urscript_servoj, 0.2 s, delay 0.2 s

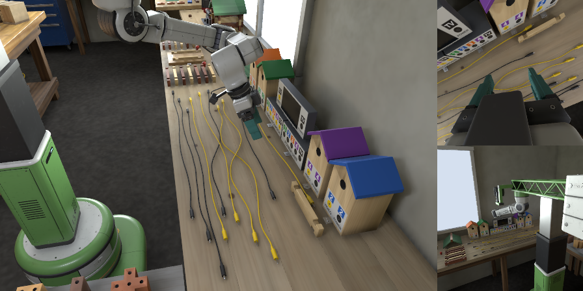R joints -33 71 89 130 -51 -96 -74, 685 -196 202, 40 -13 -91, -30 -95 1, 77. Torso joints 527. Base. Camera 422 -940 712, 15 79 -60, 98 -19 0
servoj([-0.5757, 1.2367, 1.5522, 2.2635, -0.8917, -1.6784, -1.2838])
rq_move(47)
set_torso([0.527])
set_base([0.000, 0.000, 0.0000])

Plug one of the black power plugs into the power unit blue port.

servoj([-0.8812, 1.2248, 1.6271, 2.3423, -0.8447, -1.6816, -1.3439])
rq_move(71)
set_base([0.000, 0.000, 0.0001])
